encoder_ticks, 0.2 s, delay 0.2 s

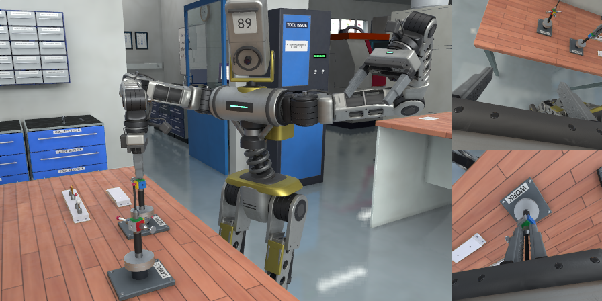R joints 105 16 -102 77 -74 85 -80, 501 -51 170, 0 0 -100, 67 74 0, 12. L joints 82 122 -40 100 -50 95 -23, 239 491 400, 61 -29 -74, -37 -93 6, 110. Torso joints 473. Base. Camera 1138 839 486, -73 -64 -23, -66 75 -1
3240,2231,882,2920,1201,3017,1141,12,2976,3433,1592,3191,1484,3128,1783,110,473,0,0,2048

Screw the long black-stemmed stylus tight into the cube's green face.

3266,2223,838,2919,1235,2991,1612,9,2979,3435,1587,3194,1484,3126,1781,110,474,0,0,2048
